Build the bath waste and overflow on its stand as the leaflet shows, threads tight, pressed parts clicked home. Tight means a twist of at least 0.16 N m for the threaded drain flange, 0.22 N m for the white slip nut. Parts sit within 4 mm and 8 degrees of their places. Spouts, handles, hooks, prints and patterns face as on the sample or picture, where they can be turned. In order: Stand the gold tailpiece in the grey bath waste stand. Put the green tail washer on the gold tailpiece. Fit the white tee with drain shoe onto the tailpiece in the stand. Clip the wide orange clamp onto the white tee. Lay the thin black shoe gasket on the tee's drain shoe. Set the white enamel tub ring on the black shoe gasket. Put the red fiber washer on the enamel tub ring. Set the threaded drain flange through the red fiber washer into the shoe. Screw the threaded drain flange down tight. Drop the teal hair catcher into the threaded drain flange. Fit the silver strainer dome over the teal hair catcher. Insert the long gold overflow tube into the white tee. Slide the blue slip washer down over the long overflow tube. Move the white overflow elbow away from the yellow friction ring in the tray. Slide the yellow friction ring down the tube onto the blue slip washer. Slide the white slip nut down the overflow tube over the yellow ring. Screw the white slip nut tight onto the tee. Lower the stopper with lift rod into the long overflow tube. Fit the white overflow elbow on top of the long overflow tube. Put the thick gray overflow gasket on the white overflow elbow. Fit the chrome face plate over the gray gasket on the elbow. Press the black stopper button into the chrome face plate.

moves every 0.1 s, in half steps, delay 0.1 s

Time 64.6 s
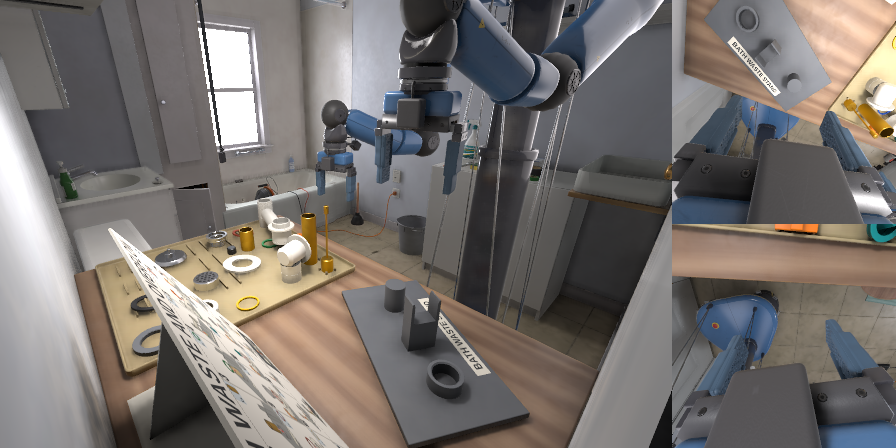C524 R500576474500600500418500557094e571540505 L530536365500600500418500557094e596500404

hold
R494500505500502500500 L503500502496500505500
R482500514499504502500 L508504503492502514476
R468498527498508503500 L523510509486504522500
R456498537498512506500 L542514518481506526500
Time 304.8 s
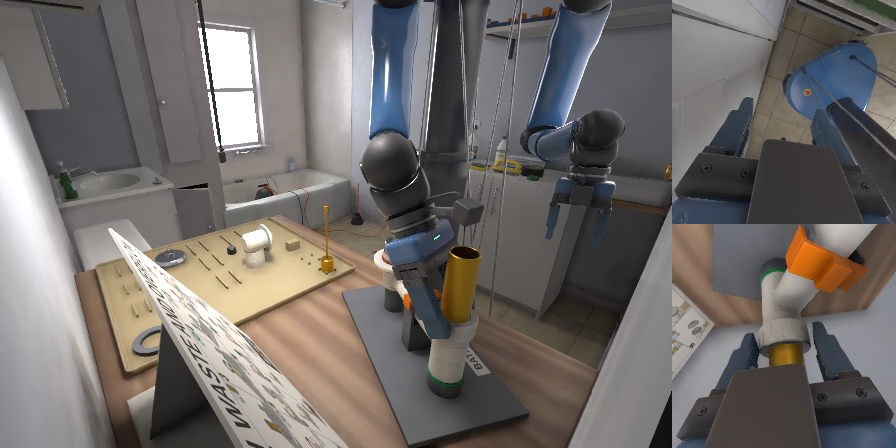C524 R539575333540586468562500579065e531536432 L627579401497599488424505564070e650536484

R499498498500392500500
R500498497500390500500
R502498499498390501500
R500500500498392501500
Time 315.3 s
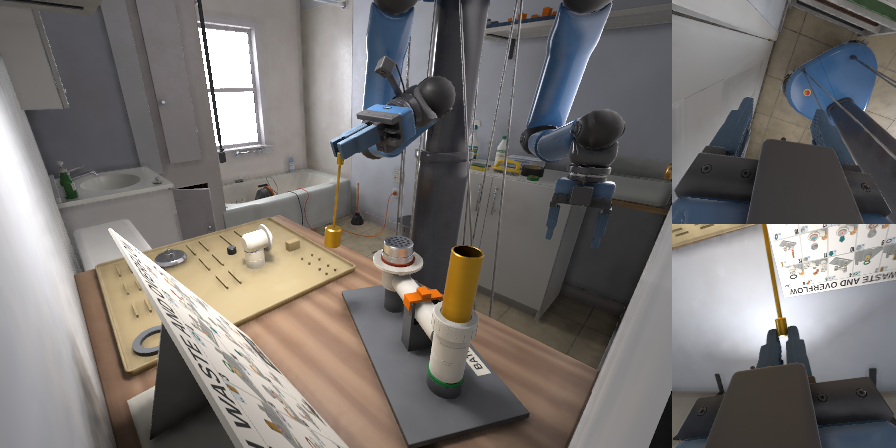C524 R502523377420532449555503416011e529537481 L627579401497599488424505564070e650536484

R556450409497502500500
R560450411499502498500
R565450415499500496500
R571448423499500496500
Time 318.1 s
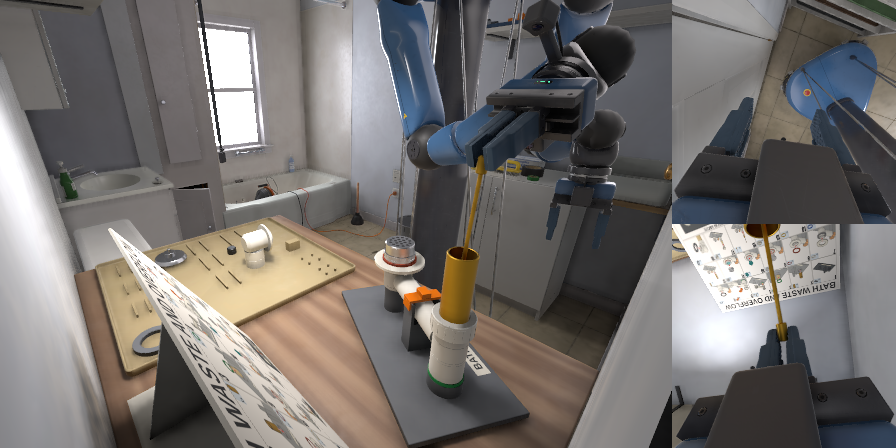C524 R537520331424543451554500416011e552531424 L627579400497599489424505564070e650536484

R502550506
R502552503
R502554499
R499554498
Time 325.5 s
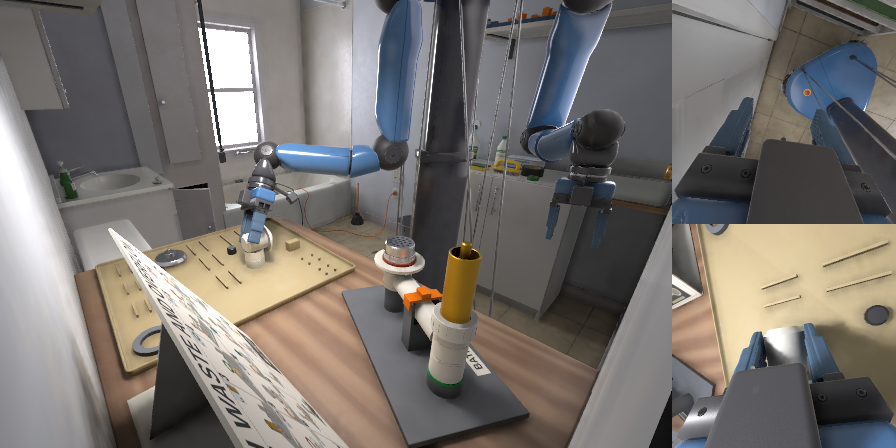C524 R446589424483580443440537571046e536540459 L627579401497599488424505564070e650536484

R501472502500500500490
R503452498
R510432490500498503500
R524416478500492503500
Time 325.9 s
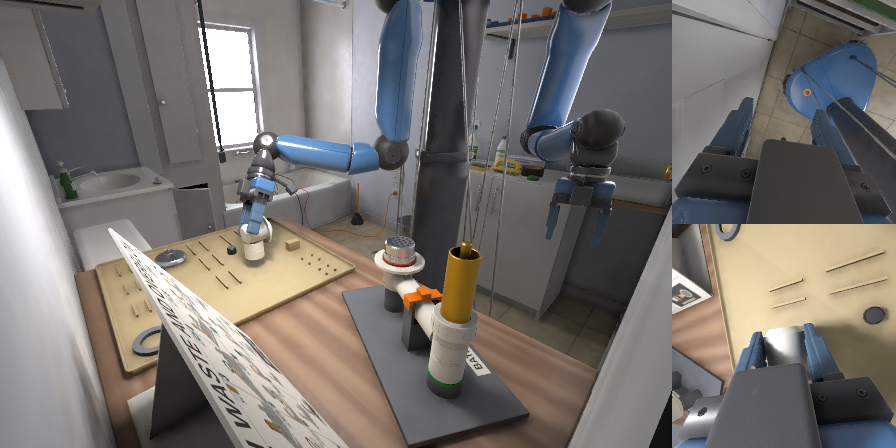C524 R446580424482580443440537571046e536540459 L627579401497599488424505564070e650536484

R536406465501490502500
R548406454501488502500
R557412445500486503500
R562420439500484503500
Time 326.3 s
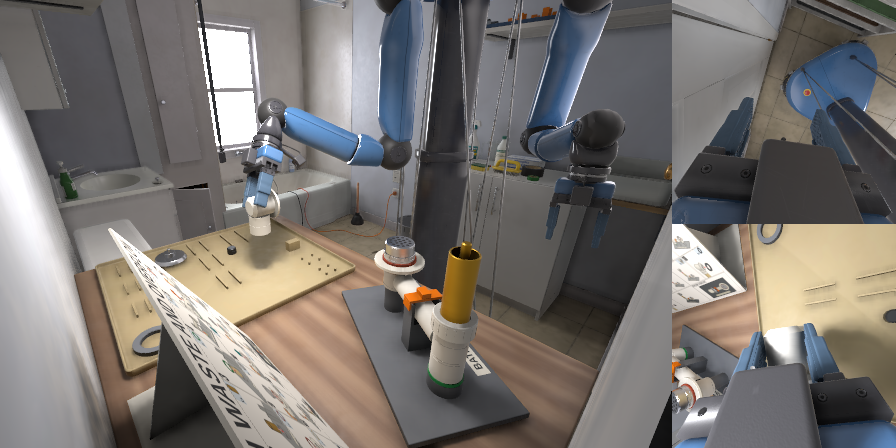C524 R455560415485581443434535566046e539540459 L627579401497599488424505564070e650536484

R565426437500482503500
R570434433498480501500
R575440430498478501500
R577444426498476501500
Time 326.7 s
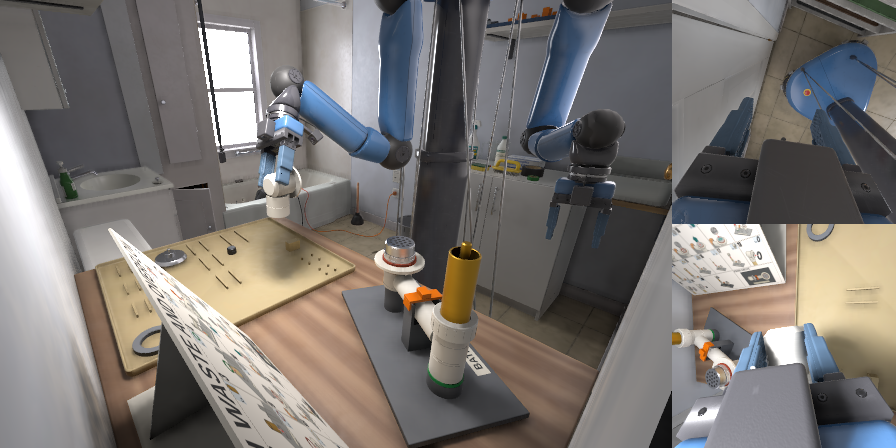C524 R470545401491580441425533557046e539540460 L627579401497599488424505564070e650536484

R577446426497476500500
R579450425496474501500
R581454421494472502500
R583458419493472500500
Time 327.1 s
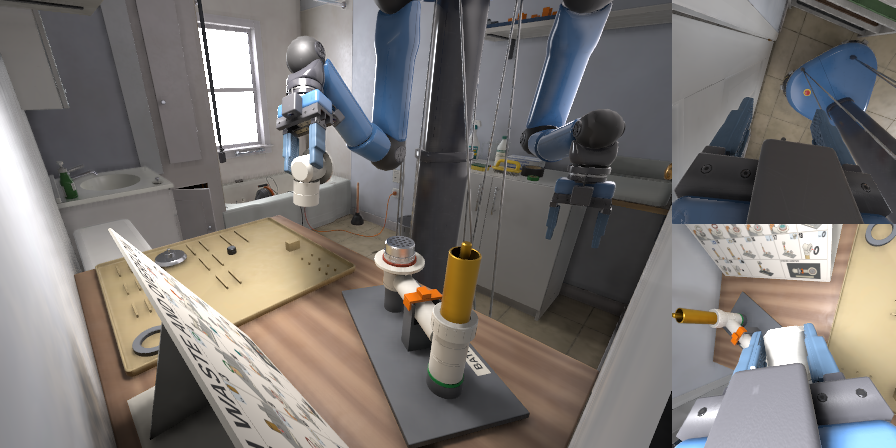C524 R488533384501579439415532541046e534540458 L627579401497599488424505564070e650536484

R584462421493474500500
R585466420494474499500
R585468420495474496500
R585472420495476496500
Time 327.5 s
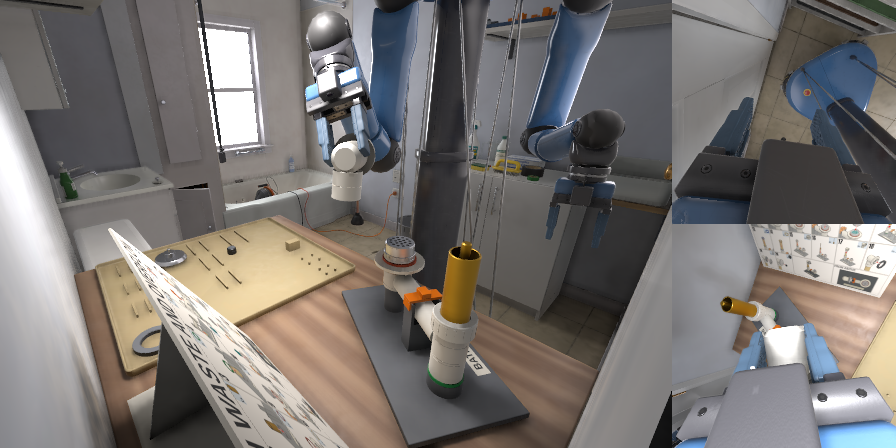C524 R507525367513577437408534522046e529539450 L627579401497599488424505564070e650536484

R587474419495478496500
R588478416498480497500
R586482417498482497500
R587488419498484497500
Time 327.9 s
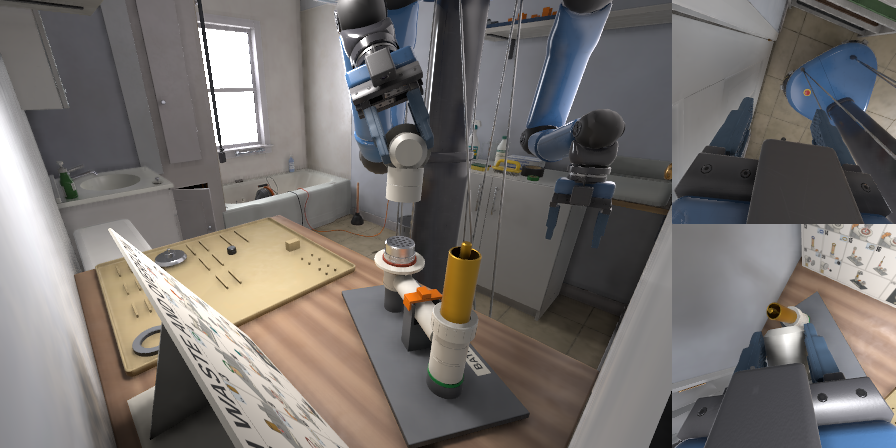C524 R526520349524575439407536507046e527537437 L627579401497599488424505564070e650536484

R585494420499486498500
R581502423503488498500
R572512432508490497500
R551514454512492499500
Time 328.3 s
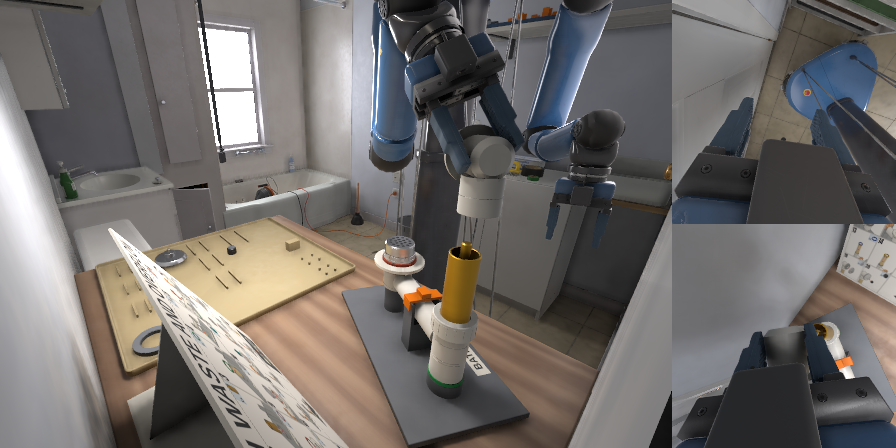C524 R544520332532576443407537498046e531532423 L627579401497599488424505564070e650536484

R529514475516496501500
R513508491510498500500
hold
hold
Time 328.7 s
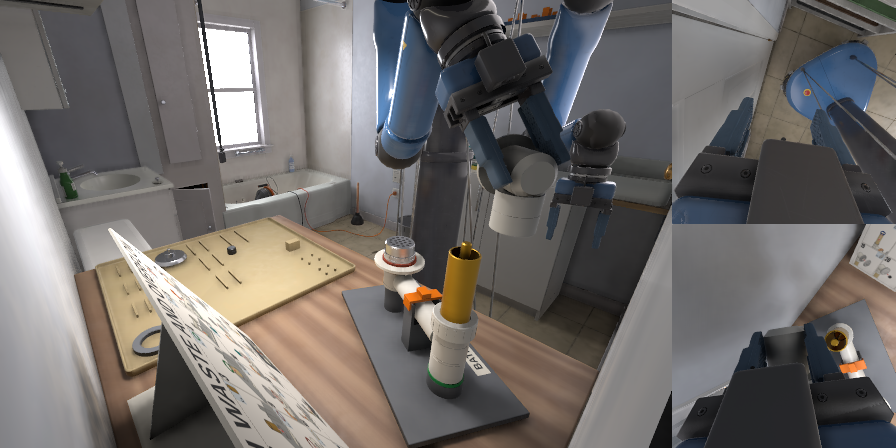C524 R550522327533580450407537499046e533529416 L627579401497599488424505564070e650536484

hold
hold
R482504503
R466508507
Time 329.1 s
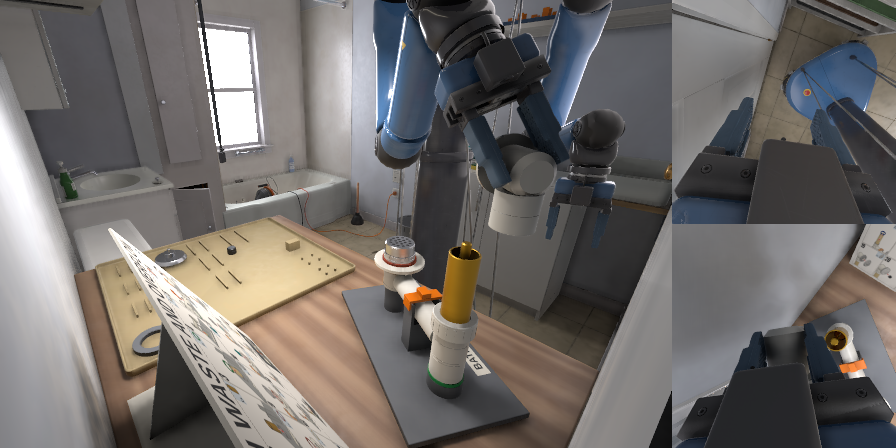C524 R549522327533580450407537498046e533529416 L627579401497599488424505564070e650536484

R456510511
R453512514
R468518510
R483520504
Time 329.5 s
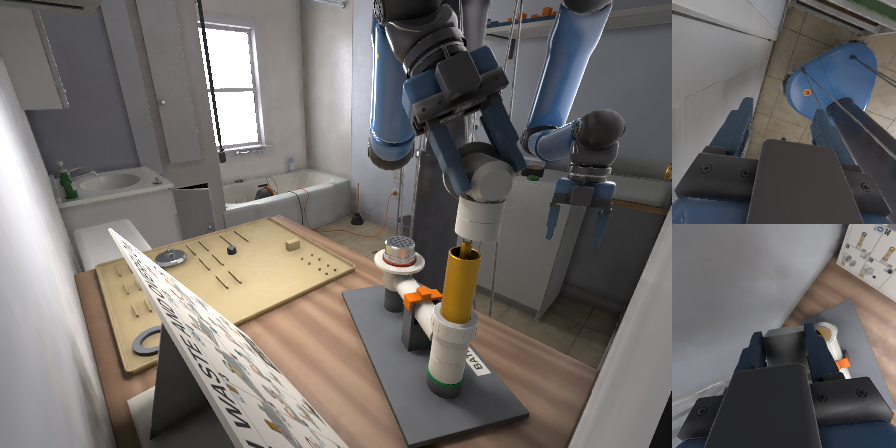C524 R540525330533580450407538498046e529530418 L627579401497599488424505564070e650536484

R496518501
R500518500
R503520500
R503522500
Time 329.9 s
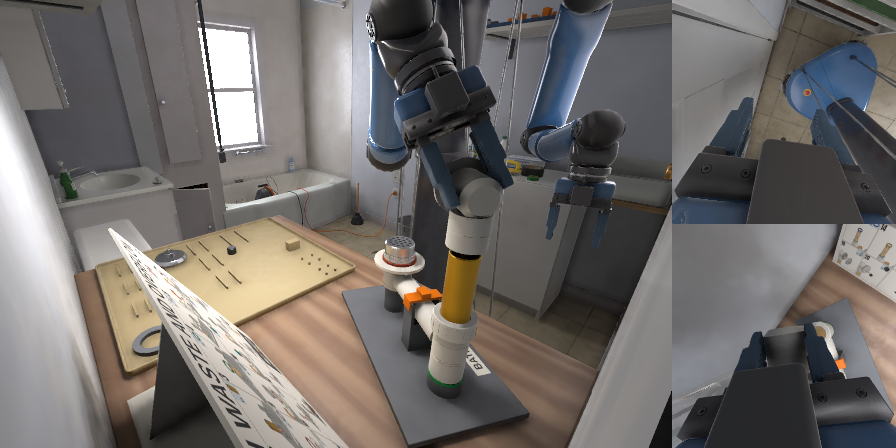C524 R539530330533580450407537499046e529531421 L627579401497599488424505564070e650536484

R502526503
R502528503
R501526502
R503528500
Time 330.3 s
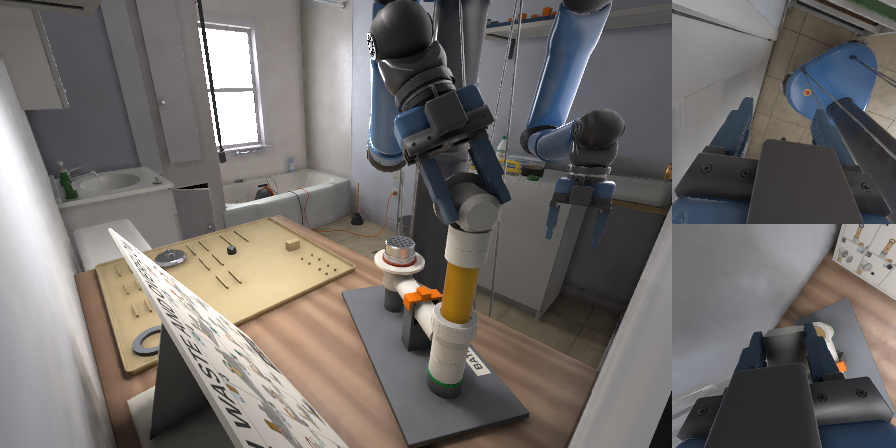C524 R539534330533580449407537498046e530533424 L627579401497599488424505564070e650536484

R503528498
R503528498
R505526497
R505524497
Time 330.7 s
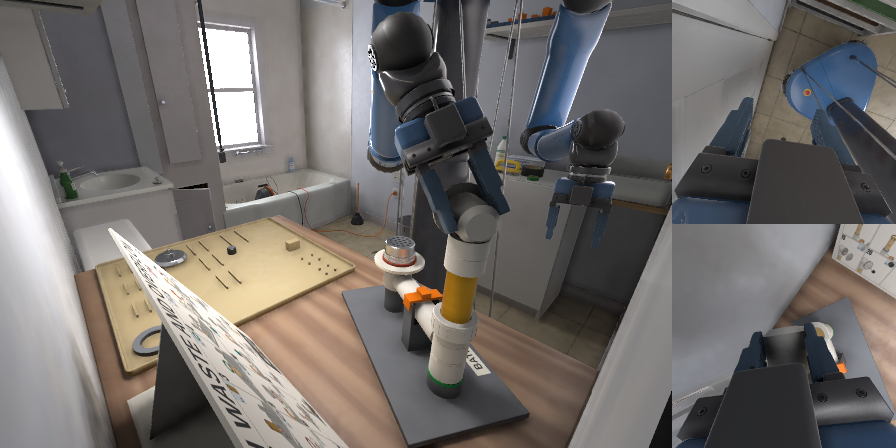C524 R540537330533580450407537498046e530533426 L627579401497599488424505564070e650536484

R503522498
hold
hold
R502512499
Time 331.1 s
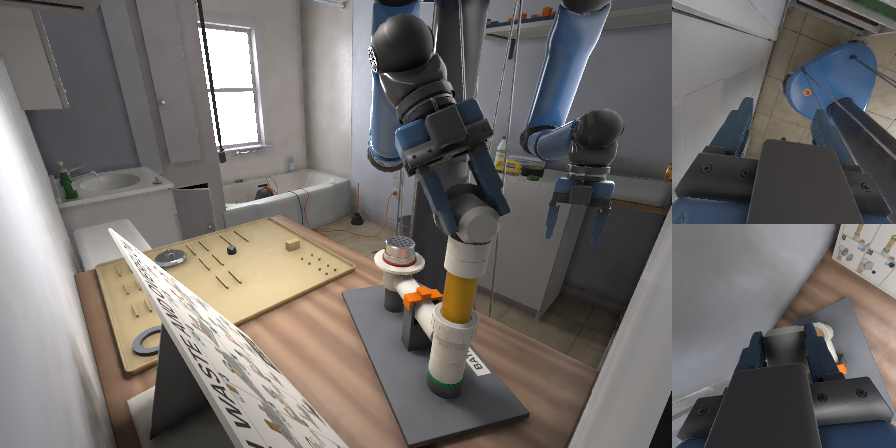C524 R540537330533580449407537498046e530533426 L627579402497599488424505564070e650536484

R498502501502498499500
R500500500502492499500
R501498502502486499500
R504498502500478500500
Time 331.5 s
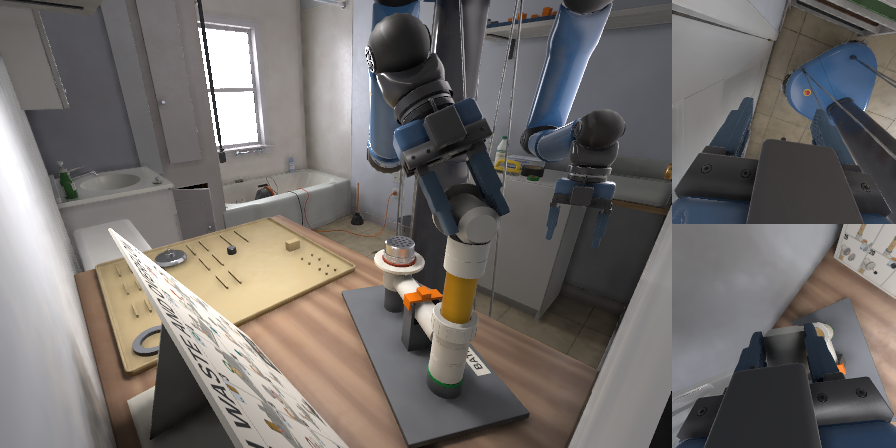C524 R540537330535580451407538495046e530533426 L627579401497599488424505564070e650536484

R504498502500474500500
R503498500500480500500
R502498499500486500500
R502496499
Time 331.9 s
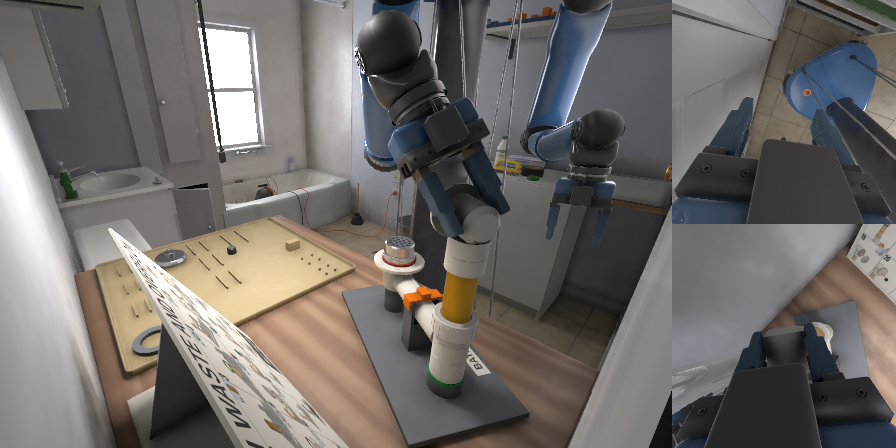C524 R540537330542580457409537481046e528532423 L627579401497599488424505564070e650536484

R502494499500498500500
R502492499
hold
hold
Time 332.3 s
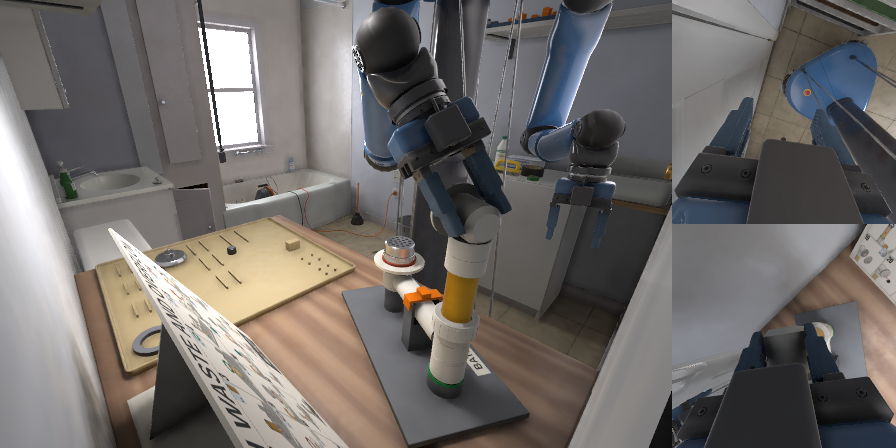C524 R540537330543580458410538479046e528531421 L627579401497599488424505564070e650536484

hold
R500498500
R500502500500500500510
hold
hold
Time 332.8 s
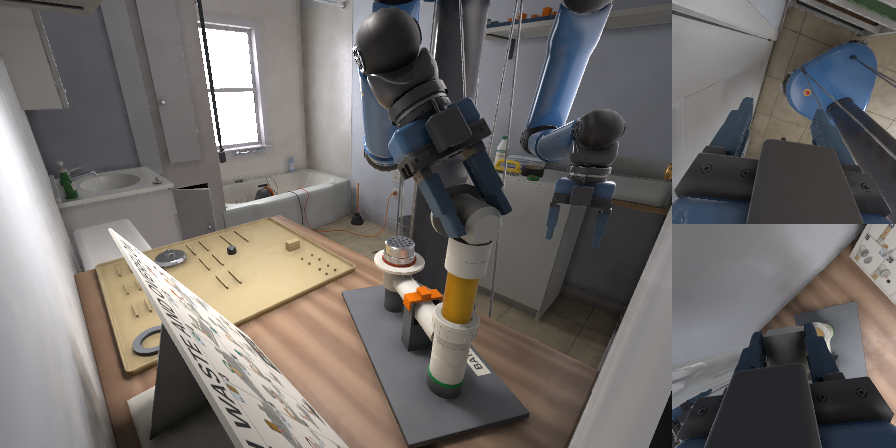C524 R540537329543580459410538479046e528531421 L627579401497599488424505564070e650536484

hold
hold
hold
hold
R498488504
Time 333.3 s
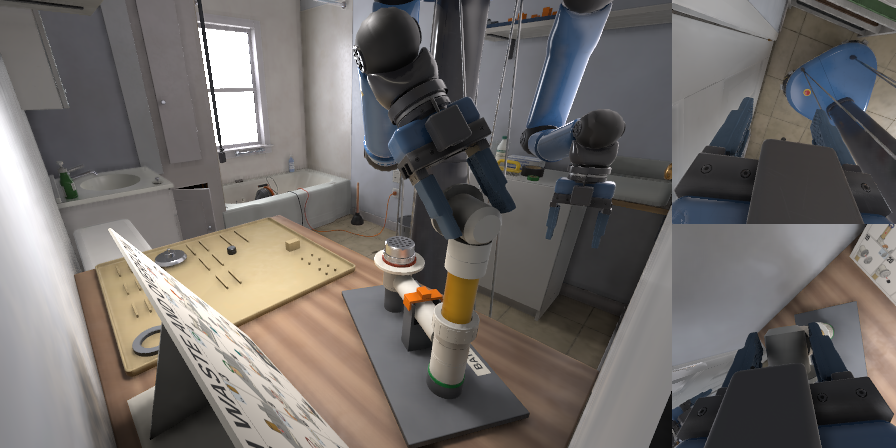C524 R540537330543580458410538479056e528531421 L627579401497599488424505564070e650536484

R493474507
R489462508496500501500
R484454509491500501526
R466450511488502504500
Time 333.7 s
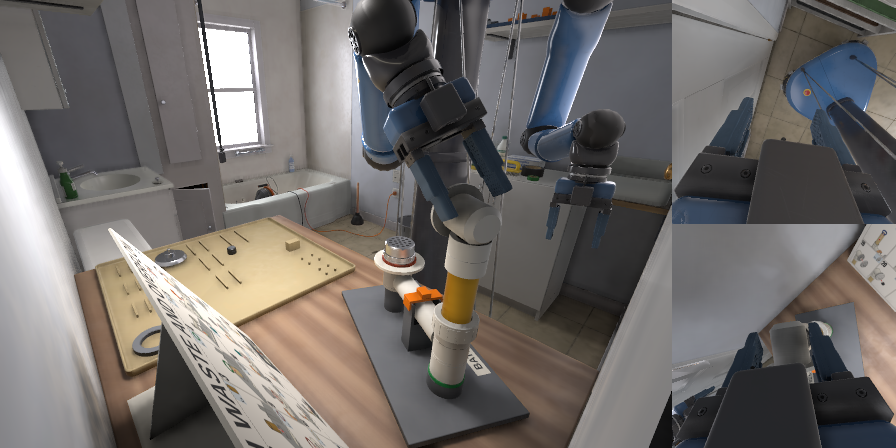C524 R539531331543579456410537478056e527531420 L627579401497599488424505564070e650536484

R443454513486504505500
R423482513487506509500
R410510512491508511500
R413524512496506508500
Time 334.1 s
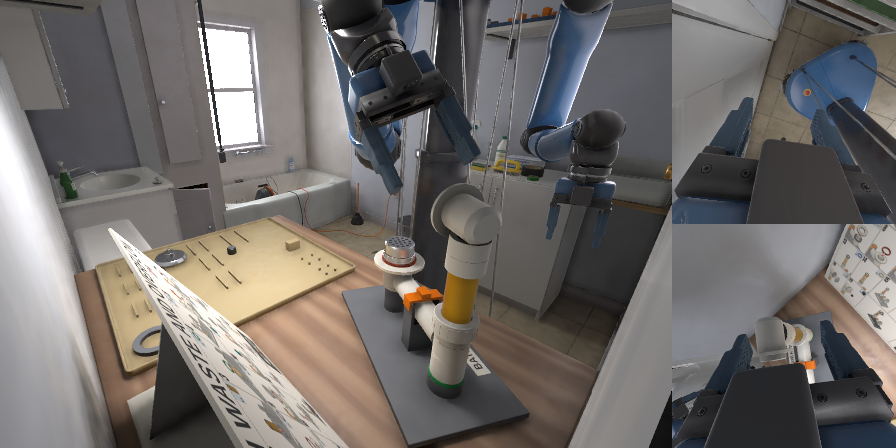C524 R525524334536577447407529478082e523531421 L627579401497599488424505564070e650536484

R428528512502504506500
R448524510505502504500
R467516506506502501500
R485506503
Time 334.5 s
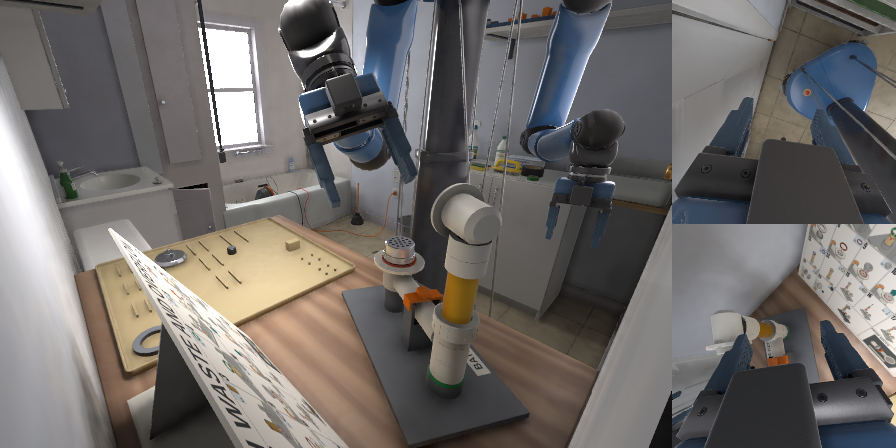C524 R510530336533579447405527481082e519532425 L627579401497599488424505564070e650536484

hold
hold
R500500500
R500508500e500508500 L500508500e500508500
R500522500e500524500 L500524500e500524500
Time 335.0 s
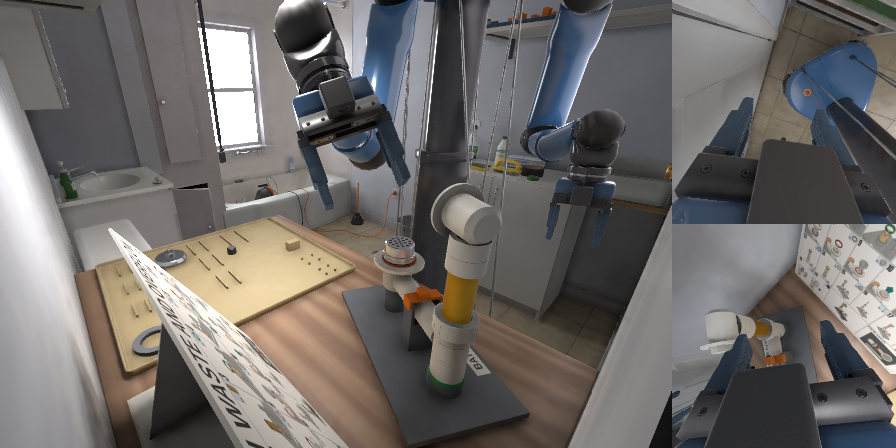C524 R509530336532579448405527482082e518531425 L627579401497599488424505564070e650536484

R500538500e500538500 L500538500e500536500
R500548500e502542503 L500546500e501540502
R500550500e503542505 L500548500e501540502
R500542500e501540502 L500542500e500540500
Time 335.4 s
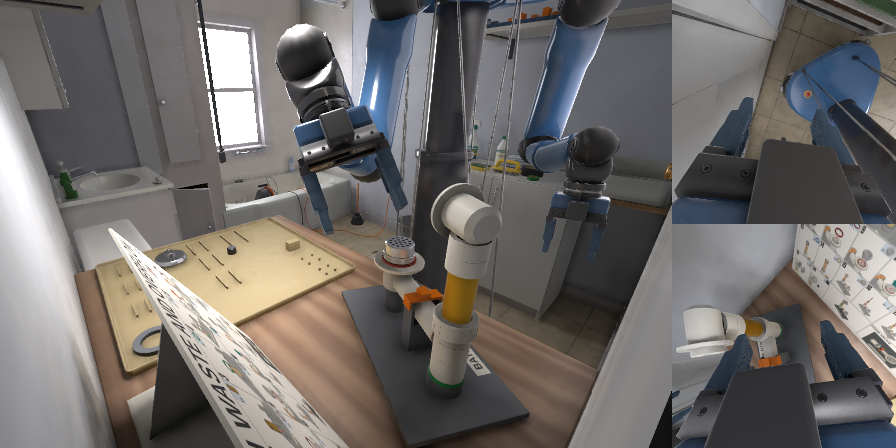C524 R509540336532579448405527482082e518539425 L627588401497599488424505564070e650543484

R500538500e500540500 L501540502e500540500
R500538500e500540500 L500540500e500540500
R501538502e500540500 L500538500e500540500
R500536500e499540498 L500536500e500540500
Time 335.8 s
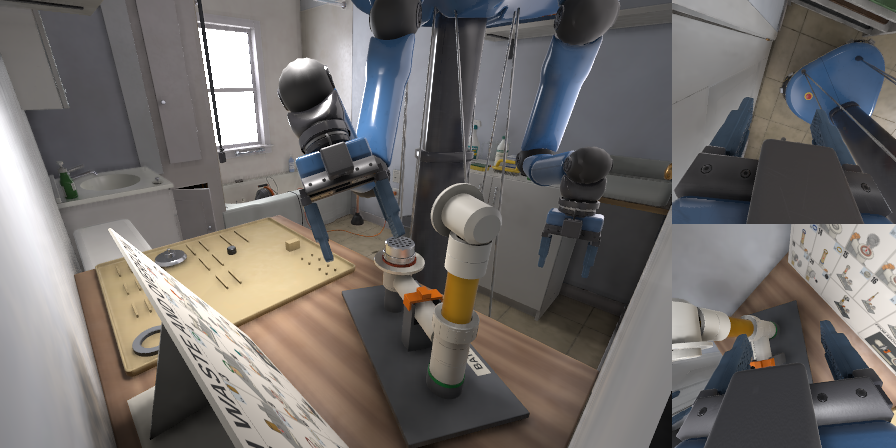C524 R509549336532579448405527482082e519548425 L627598401497599488424505564070e650552484

R500528500e498538494 L500528500e499540498
R500514500e498524494 L500514500e499528498
hold
hold
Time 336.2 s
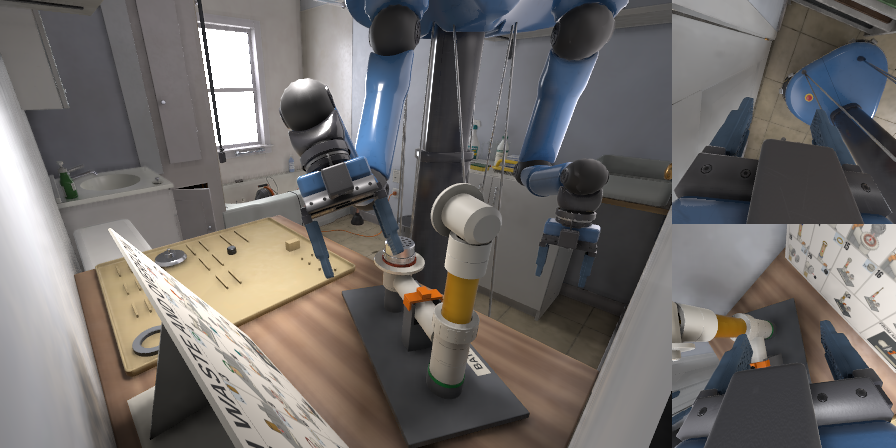C524 R509554336532579448405527482082e518555424 L627603401497599488424505564070e650560484

hold
hold
R494502516492500503500
R485506535487502506500
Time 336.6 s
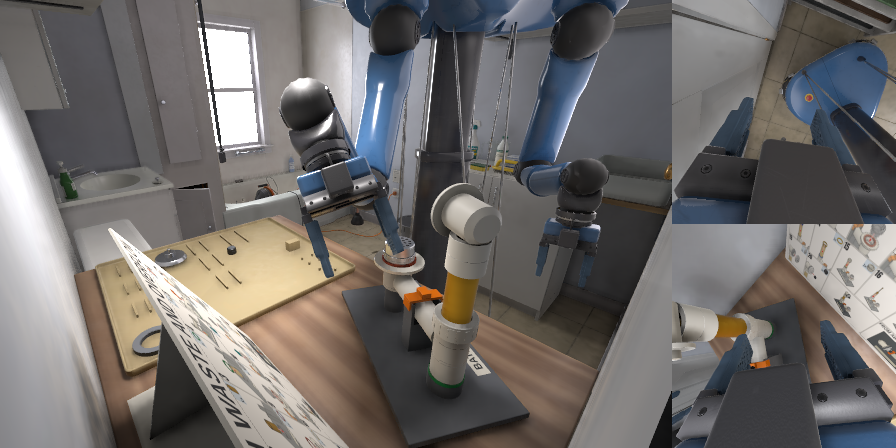C524 R509554337532579447405526482082e518555424 L627603401497599488424505564070e650560484

R469514556490504507500
R449520573496506508500
R426526575503508510500
R410530566505510514500
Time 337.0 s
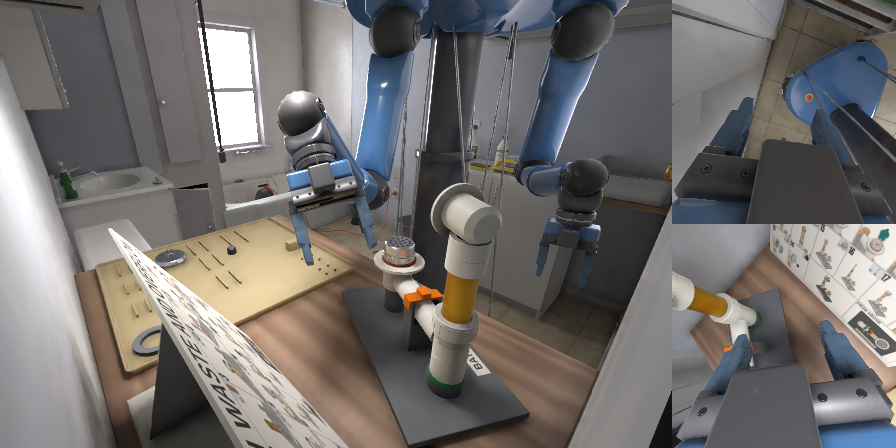C524 R500557350525577442403519484082e521560436 L627603401497599488424505564070e650560483

R399532554509512516500
R390534546513516515500 L500500500
R386538536519520516500
R384540530524520517500
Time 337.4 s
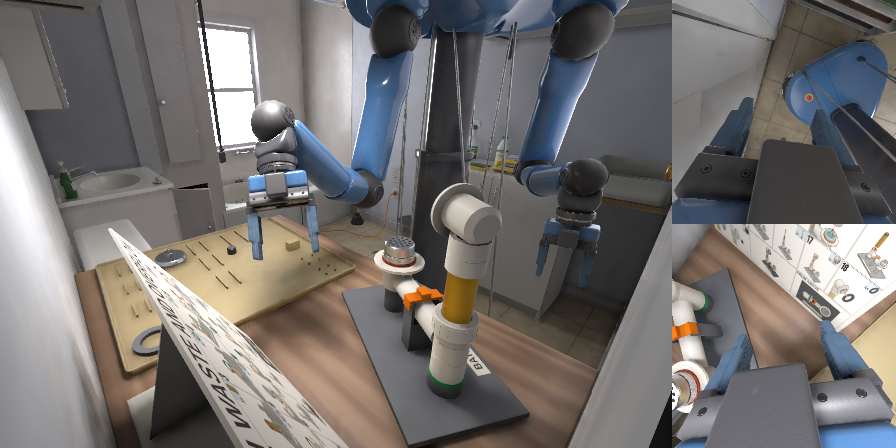C524 R477565362510583446401509495082e518560441 L627603401497599488424505564070e650560484

R384542523529522514500
R386546515531522510500
R389550505532520504500
R391552499534520500500
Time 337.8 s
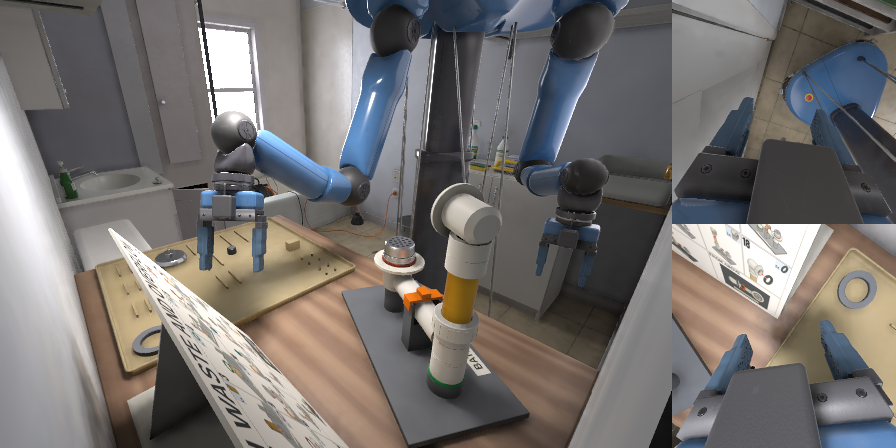C524 R452575366496593465401500512082e509557436 L627603401497599488424505564070e650560484

R397554490532516500500
R404554482526512499500
R421552478523510498500
R435548475518508497500
